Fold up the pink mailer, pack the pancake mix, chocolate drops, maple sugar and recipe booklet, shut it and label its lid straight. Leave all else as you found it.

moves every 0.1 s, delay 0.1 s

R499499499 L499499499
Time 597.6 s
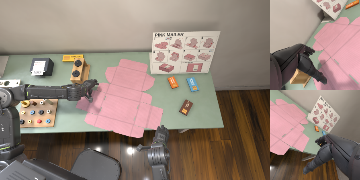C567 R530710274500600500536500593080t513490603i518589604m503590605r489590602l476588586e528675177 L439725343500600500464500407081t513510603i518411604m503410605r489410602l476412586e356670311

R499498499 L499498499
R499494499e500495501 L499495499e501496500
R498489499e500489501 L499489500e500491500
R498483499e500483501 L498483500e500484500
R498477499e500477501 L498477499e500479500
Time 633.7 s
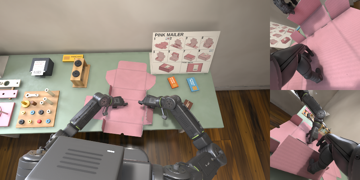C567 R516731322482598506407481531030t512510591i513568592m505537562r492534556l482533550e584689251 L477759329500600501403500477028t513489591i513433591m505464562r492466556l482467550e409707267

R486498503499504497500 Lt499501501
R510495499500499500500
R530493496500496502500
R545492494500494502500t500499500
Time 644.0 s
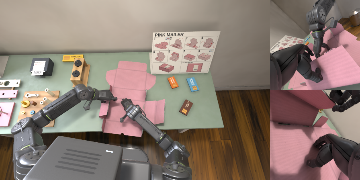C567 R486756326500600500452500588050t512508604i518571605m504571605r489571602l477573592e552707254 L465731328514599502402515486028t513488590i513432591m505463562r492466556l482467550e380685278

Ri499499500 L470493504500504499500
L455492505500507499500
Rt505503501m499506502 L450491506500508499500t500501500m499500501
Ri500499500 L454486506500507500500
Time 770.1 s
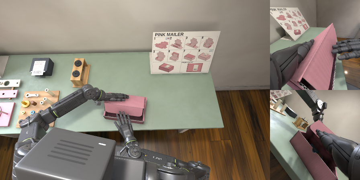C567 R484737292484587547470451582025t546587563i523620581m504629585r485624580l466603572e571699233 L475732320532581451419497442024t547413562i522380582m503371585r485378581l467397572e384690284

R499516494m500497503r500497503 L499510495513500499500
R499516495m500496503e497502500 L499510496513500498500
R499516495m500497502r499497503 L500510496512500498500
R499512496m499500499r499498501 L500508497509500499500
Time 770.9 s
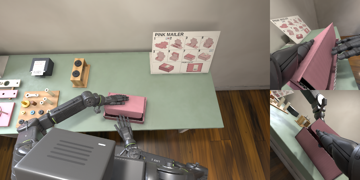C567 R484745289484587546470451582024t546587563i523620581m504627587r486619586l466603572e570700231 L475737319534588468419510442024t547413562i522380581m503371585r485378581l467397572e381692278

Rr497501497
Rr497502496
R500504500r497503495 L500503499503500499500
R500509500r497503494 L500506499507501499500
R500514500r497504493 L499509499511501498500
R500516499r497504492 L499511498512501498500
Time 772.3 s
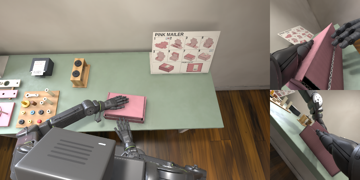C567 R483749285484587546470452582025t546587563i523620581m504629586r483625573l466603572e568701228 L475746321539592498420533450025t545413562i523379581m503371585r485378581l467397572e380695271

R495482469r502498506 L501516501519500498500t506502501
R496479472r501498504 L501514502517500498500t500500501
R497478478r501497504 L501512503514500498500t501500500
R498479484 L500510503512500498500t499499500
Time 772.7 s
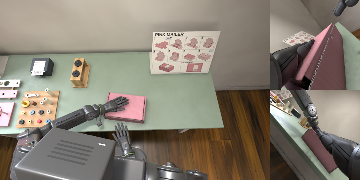C567 R482744275484588546470452582025t546587563i523620581m504629586r485623580l466603572e569700223 L476751322542589517421545459025t547413563i523379581m503371585r485378581l467397572e380696269

R499485490 L498501502t501500500
R500491495 L495490501503500500500t499499500
L490472501
L484451503
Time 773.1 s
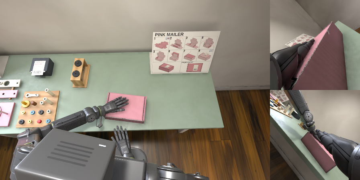C567 R481739272484587546470452582025t546587563i523620581m504629586r485621582l466603572e570699221 L475752323542587524421548462025t548413563i523379581m503371585r485378581l467397572e380696269

L480438502
L479435502
L484449501
R500500499 L491469500
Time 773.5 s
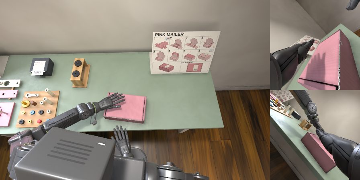C567 R481739272484588546470452582025t546587563i523620581m504629586r485621582l466603572e570699221 L469733324542587524421549462025t547413562i523379581m503371585r485378581l467397572e372691264

hold
hold
hold
L500499499
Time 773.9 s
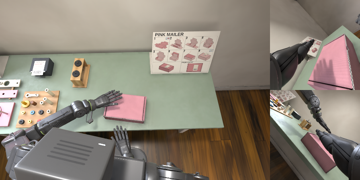C567 R481739272484588546470452582025t546587563i523620581m504629586r485621582l466603572e570699221 L467728324542587524421549462025t547413562i523379581m503371585r485378581l467397572e370689264

Lt496499500
Lt503502502i499503503m500501502
Lt515517511i497511511m500508508r501503504
Lt517542527i496522518m500522516r502511510l502503504
Lt497566537i496523517m500528516r504524517l505508509
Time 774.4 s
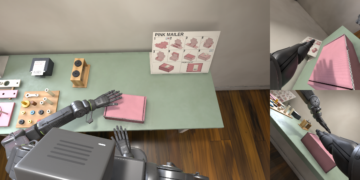C567 R481739272484588546470452582025t546587563i523620581m504629586r485621582l466603572e570699221 L467728324543587524421549462026t551416565i522383585m503373588r485379582l467397572e370689264

Lt460579532m500527512r504522514l508513512
Lt455561517i499512506m500517505r503519510l507510508
Lt466534503m500511502r501511505l504505504
Lt486515497l502504503
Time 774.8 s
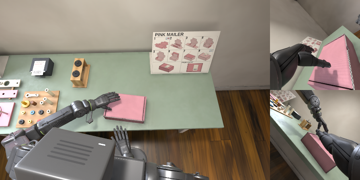C567 R481739272484588546470452582025t546587563i523620581m504629586r485621582l466603572e570699221 L467728324543587524421549462077t531496606i518406602m503405605r489403600l474408583e370689264

Lt491506498
Ll501501501
R504499501 L494498501501497500500t496492501i500509502m500505500r500505500l501503502
R513498505500497499500 L478494507501491499500t499485501i500515501m500510500r500511500l501507504
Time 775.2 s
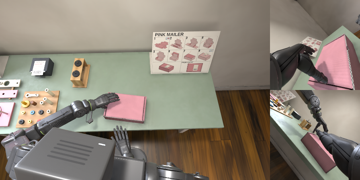C567 R481739272484588546470452582025t546587563i523620581m504629586r485621582l466603572e570699221 L467728324543587524421549462081t514510603i518410604m503410605r489409602l476412586e370689264

R524496511499493499500 L459489513502484498500t500485501i500515501m500512500r500512500l500509504
R535494516499490498500 L440484520503478497500t500489500i500511500m500512500r500511500l500509504e483492459
R543494520498488498500 L429481524504474497500t500489500i500511500m500512500r500512500l500508503e486493451
R547493522498487498500 L422479526504471497500t500488500i500512500m500512500r500512500l500510502e492496448
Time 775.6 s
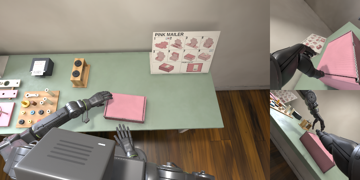C567 R487738274483588544465453581025t546587563i523620581m504629586r485621582l466603572e576695223 L458725328541586530428551453057t513495605i518427605m503423605r489422602l477421590e367688257

R548493523498487498500 L419479527505469498500t500489500i500511500m500512500r500512500l500514501e498500449
R548492523498487498500 L418479527505469498500t500497500i500505500m500510500r500507500e505505453
R548492523498487498500 L417481528505469498500t500497500i500503500m500505500r500505500l500502499
R548493523498487498500 L417483527504471498500i500503500m500501500r500504500l500502499
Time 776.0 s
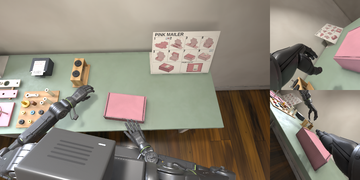C567 R501736282479589539453455576025t546587563i523620581m504629586r485621582l466603572e590680228 L433718337532583545447555436032t513483605i518439605m503437605r489436602l477436592e364686243

R547492524498486498500 L416486527503474498500t501487497i499508498m500502499
R544491525498486498500 L415490526503477498500t500499500i500501500m500501500
R540489527497485498500 L414493526503480499500t500501500i500498500
R534487530497484498500 L413496526503483499500
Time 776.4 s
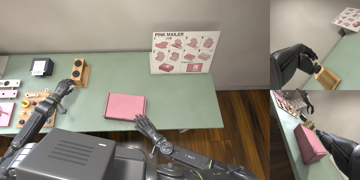C567 R516734289475591534441458569025t546587563i523620581m503629586r485621582l466603572e598665230 L408714346520581555468559426021t513476604i517445604m503440605r489440602l477438591e365686235

R529484533497483498500 L413498526502485499500
R523481536497482498500 L413499526502486499500i500499500
R518479539497481497500 L413499526502486499500
R513476542497480497500e500488533 L413499525502486499500
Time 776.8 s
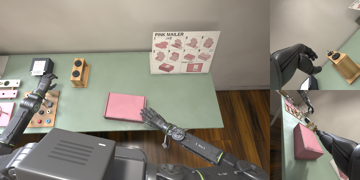C567 R525730299472592526428461558025t546587563i523620581m503629586r485621582l466603572e601657233 L381713354512579560482561423028t513481604i518441605m503440605r490440602l476438591e358678239

R509475543497480496500e497494534 L413499525502486499500
R506473545497479496500e493500537 L413499525502486499500
R505474542497480496500e491501539 L417498524502487500500
R503477537497483497500 L428497520502488500500
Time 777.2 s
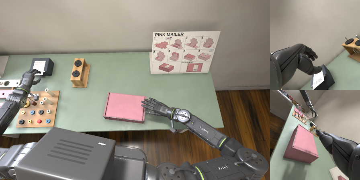C567 R528722312470594517416466542025t546587563i523620581m503629586r485621582l466603572e600654244 L355713363505578562494563422028t513481604i518440605m503440605r490440602l476438591e351665249

R502482527498487498500 L444496514502491501500
R501489516 L465496507
hold
hold
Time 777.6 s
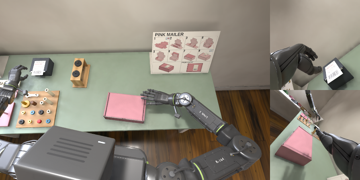C567 R529716322470595509409469529025t546587563i523620581m503629586r485621582l466603572e598655253 L335713369499577564502564423028t513481604i518440605m503440605r490440602l476438591e350659259

L499498499
hold
hold
hold
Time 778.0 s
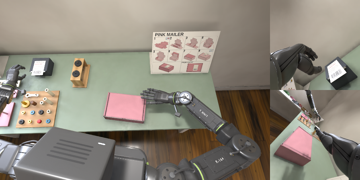C567 R529716322470595509409469528025t546587563i523620581m503629586r485621582l466603572e597655254 L334712369498577564502564424028t513481604i518440605m503440605r490440602l476438591e351659260

hold
R501503498e500504500 L501502498e500504500
R501510498e500511501 L501510498e500512500
R501519498e500520501 L501519499e500521500
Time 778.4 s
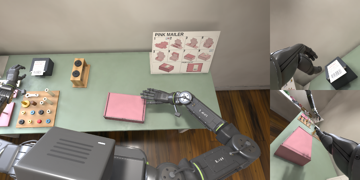C567 R529717322470595509409469528025t546587563i523620581m503629586r485621582l466603572e597655254 L333713369498577564502564423028t513481604i518440605m503440605r490440602l476438591e351660260

R501528499e499528501 L501528499e501529501
R501533499e499531502 L500533499e502533502
R500534499e498532502 L500534499e502533502
R500532499e499531502 L501532499e501532501
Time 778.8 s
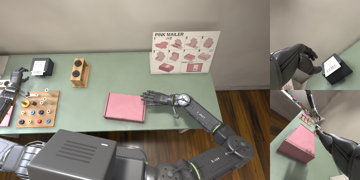C567 R529725322470595509409469528025t546587563i523620581m503629586r485621582l466603572e597662254 L333722369498577564502564423028t513481604i518440605m503440605r490440602l476438591e351667260

R500530499e499531501 L501529499e500531500
R501525499e500529500 L501524499e499528499
R501518499e501522500 L501516499e498520498
hold
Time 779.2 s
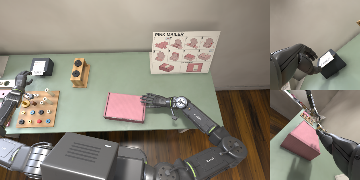C567 R529734322470595509409469528025t546587563i523620581m503629586r485621582l466603572e597672254 L333731369498577564502564423028t513481604i518440605m503440605r490440602l476438591e351677260

L501502498
hold
hold
hold
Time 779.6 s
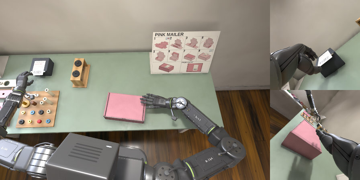C567 R529736322470595509409469528025t546587563i523620581m503629586r485621582l466603572e598675254 L333732369498577564502564423028t513481604i518440605m503440605r490440602l476438591e350679260

L501500500
L500504503
L500508508
L499513512
L499516517
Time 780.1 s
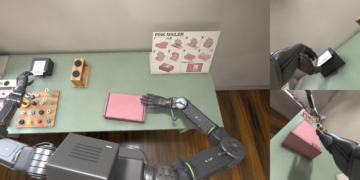C567 R529736322470595509409469528025t546587563i523620581m503629586r485621582l466603572e598675254 L333734370498577564502564423028t513481604i518440605m503440605r490440602l476438591e352682262

L499515520
L500513522
L501508520
L501504517
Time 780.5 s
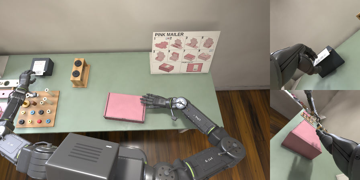C567 R529736322471595509409469528025t546587563i523620581m503629586r485621582l466603572e598675254 L333739376498577564502564423028t513481604i518440605m503440605r490440602l476438591e355686269

L501501511
hold
hold
hold
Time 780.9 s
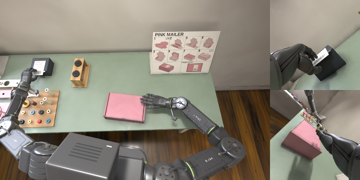C567 R529736322470595509409469528025t546587563i523620581m503629586r485621582l466603572e598675254 L333740380498577564502564423028t513481604i518440605m503440605r490440602l476438591e358688274

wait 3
L501499498
L501498498
L501498498
hold
hold
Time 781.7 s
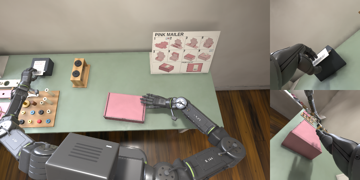C567 R529736322470595509409469528025t546587563i523620581m503629586r485621582l466603572e598675254 L333740380498577564502564423028t513481604i518440605m503440605r490440602l476438591e358688274

Lt500498500i500502500m500503500r500503500l500503500
Lt500495500i500504500m500505500r500506500l500506500
Li500504500m500505500
Lt500496500i500505500m500505500r500506500l500505500
Lt500496500i500505500m500505500r500506500l501505500
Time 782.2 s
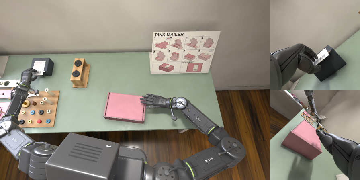C567 R529736322470595509409469528025t546587563i523620581m503629586r485621582l466603572e598675254 L333740380498577564502564423020t513477604i518444605m503445605r490446602l476443591e358687274

Li500505500m500505500r500506500l501505500
Lt500496500i500505500m500505500r500506500l500504500
Lt500496500i500505500m500505500r500506500l500504500
Lt500496500i500505500m500501500r500506500l500504500
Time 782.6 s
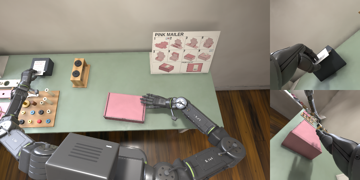C567 R529736322470595509409469528025t546587563i523620581m503629586r485621582l466603572e598675254 L333740380498577564502564423011t513474605i518450605m503450606r489453603l477449591e358687274

Lt500494500i500505500l500504500
Lt500497499i500502500m500503499r500502499l500505500
Lt500491497i500503498m500503498r500503499l500504500
Lt501490497i499504498m500503499
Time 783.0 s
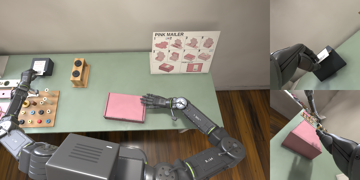C567 R529736322470595509409469528025t546587563i523620581m503629586r485621582l466603572e598675254 L333739380498576564502564424008t513473605i518453606m503451606r489455603l477454591e358687274

L501496499501500500500m500503499
L501491499502500500500r501503499
L500485500505500500500i500503499m500503499l500501500
L500480501508500500500t501492497i500504498r501504498
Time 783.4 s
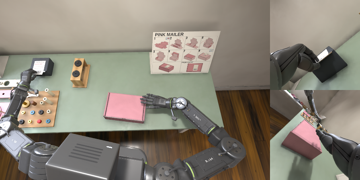C567 R529736322470595509409469528025t546587563i523620581m503629586r485621582l466603572e598675254 L333738380498576565502565424002t513469604i517455605m503454605r489457603l477456591e358687273

L500474501510500500500t501493498i500505498m500502499l500501500
L501469500512500500500t500494498i500505498r500502499
L501464496514500500500t500494498i500506498m500502500
L501460492515500500500t500493498i500507498m500502500l500501500
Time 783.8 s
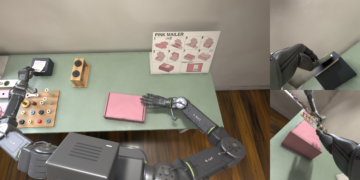C567 R529736322470595509409469528025t546587563i523620581m503629586r485621582l466603572e598675254 L333730381498568573502573432000t513465603i517456604m503456604r490460601l477457591e357687271

L501458487515500500500t501493497
L501457483515500501500t501492497i499507497m500502499
L501462480514500501500i499508497m500502499l500501500
L502468479514501500500t501492497e493493477
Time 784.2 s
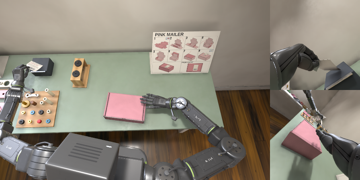C567 R529736322470595509409469528025t546587563i523620581m503629586r485621582l466603572e598675254 L333717378497556583502583444000t512464603i518457604m503457604r490460601l477458591e354686264

L502478484510501500500e495494485
L501487490m501502499e498497492
L501494495503500500500e499499498
L501498498
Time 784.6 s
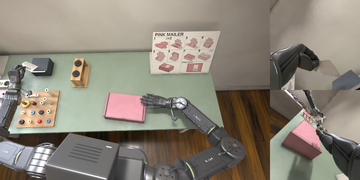C567 R529736322470595509409469528025t546587563i523620581m503629586r485621582l466603572e598674254 L333711374498548588501588452000t512464603i518458605m504457604r490460601l476458591e352684258

hold
hold
L516493491500502494500
L532488482500504487500
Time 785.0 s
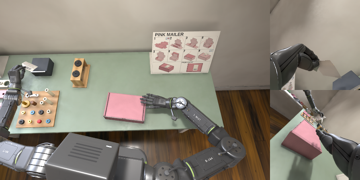C567 R529736322470595509409469528025t546587563i523620581m503629586r485621582l466603572e598674254 L334710373498547588502588453000t512464603i518458605m504457604r490460601l476458591e352684258

L551482473500506479500
L563478466500508473500
L569475463501509470500
L571474462501509470500
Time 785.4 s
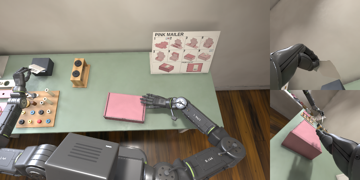C567 R529736322470595509409469528025t546587563i523620581m503629586r485621582l466603572e598674254 L349706366513546588518586452000t512464603i518458605m504457604r490460601l476458591e351684248

L568477464501508472500
L565479466501507474500t502492497i499508496e540555463
L567482468502507478500e521524471
L572487468502506481500e501495479
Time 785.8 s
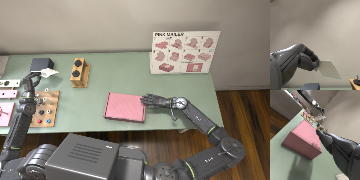C567 R529736322470595509409469528025t546587563i523620581m503629586r485621582l466603572e597674254 L369699355532539586540577450000t513464603i518458604m504457604r490460601l476458591e360699234

R500499499 L578495469501503486500e490481488
L580505469500499491500
L581512470500497496500
L582515471500495499500
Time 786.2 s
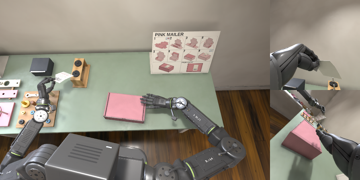C567 R529736322470595509409469528025t546587563i523620581m503629586r485621582l466603572e597674254 L393697346539532586549572451000t513464603i519458604m504457604r490460601l476458591e359697228

L583517472500494501500
L583518472500494502500e542550507
L583518472500494502500t503493498m500503499
L584517472500495502500
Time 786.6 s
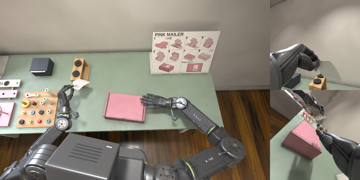C567 R529736322470595509409469528025t546587563i523620581m503629586r485621582l466603572e597674254 L421704337531533589552573455000t513464603i519458604m504458604r490460601l476458591e371711230

L585516472501495502500
L586516472501495503500
L586516472501495503500t502492497i498509496l500501500
L586516472501495502500
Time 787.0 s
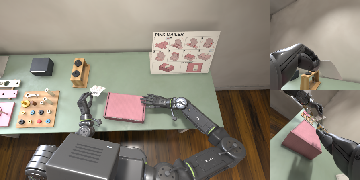C567 R529736322470595509409469528025t546587563i523620581m503629586r485621582l466603572e597674254 L443709329524533591553574459000t513465603i519458604m504459604r490460601l476458591e388723229

L585516472501495502500e567521507
L585516472501495502500e565515510
L578514474501496502500
L566511478501497502500e557504500
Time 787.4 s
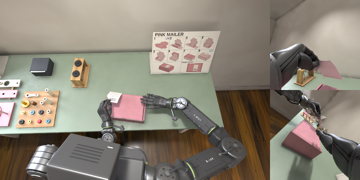C567 R530736322470595509409469528025t546587563i523620581m503629586r485621582l466603572e597674254 L472715320516533593554576464000t513465603i518458604m504459604r490460601l476459591e415731229

L548507483
L528504489
L513501494500500500500
hold
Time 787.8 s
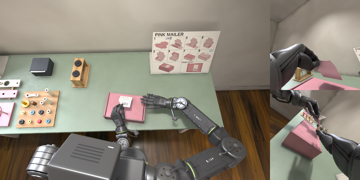C567 R530736322470595509409469528025t546587563i523620581m503629586r485621582l466603572e597674254 L484717316514533594554577465000t513465603i518458604m504459604r490460601l476459591e426731228

hold
hold
hold
hold
L498500500
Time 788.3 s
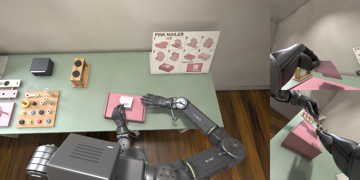C567 R530736322470595509409469528025t546587563i523620581m503629586r485621582l466603572e597674254 L484717316514533593554577465000t513465603i518458604m504459604r490460601l476459591e426731228

L497500500
L497501500
hold
L498500499
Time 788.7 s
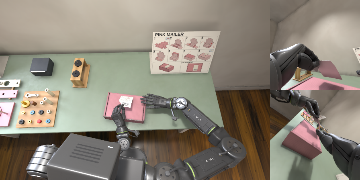C567 R530736322470595509409469528025t546587563i523620581m503629586r485621582l466603572e597674254 L484717316514533593554577465000t513465603i518458604m504459604r490460601l476459591e426731228

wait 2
R493499500 L499504500
R487500500 L499509501500499500500
R480500501 L498512501
R475500502 L498512501500498500500
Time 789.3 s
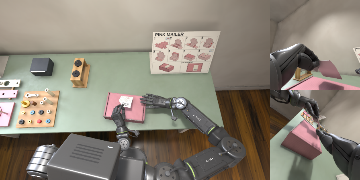C567 R528736322470595509409469528025t546587563i523620581m503629586r485621582l466603572e597675255 L484718317514533593554577465000t513465603i518458604m504459604r490460601l476459591e426731229

R473500502 L499511501
R472500502 L499511500
R472501502 L499512497
R472503501 L498514494
